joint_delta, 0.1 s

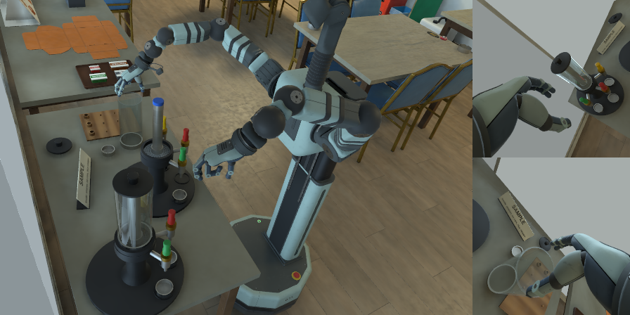R joints 135 69 38 80 45 -10 -76, 543 -497 1025, 1 1 -100, 100 1 1, 81, tips 12 -10 103, 20 89 104, 5 90 105, -8 34 55. L joints 153 30 36 69 50 -46 -63, 571 273 1287, -1 0 -100, -93 37 1, 55, tips 13 -5 104, 20 -73 105, 6 -73 106, -8 -34 55. Torso joints 773. Base. Camera 929 827 1939, -45 -60 -66, -87 47 16

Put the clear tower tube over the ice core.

R490502497495486500497500t500500500i500500500m500500500r500500500 L501500500501500500500501t500500500i500500500m500500500r500500500 B500500500
